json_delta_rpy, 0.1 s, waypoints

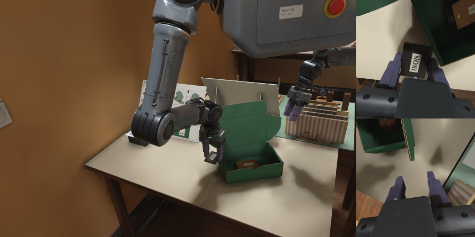R 306 -203 975, -3 34 -94, 100 0 -3, 43. L 209 166 897, 0 0 -100, -62 -78 0, 50. Base. Camera -652 327 1565, 88 -4 -48, -10 -99 -11

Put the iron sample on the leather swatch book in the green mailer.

{"right": {"position": {"x": 0.9, "y": -0.7, "z": 1.2}, "rotation": {"roll": 0.0, "pitch": -0.1, "yaw": -0.6}}, "left": {"position": {"x": 2.3, "y": -39.6, "z": 0.5}, "rotation": {"roll": -0.2, "pitch": 0.4, "yaw": -13.2}, "grip": 0.42}, "base": {"forward": 0.1, "left": -0.1, "turn_left": 0.0}}
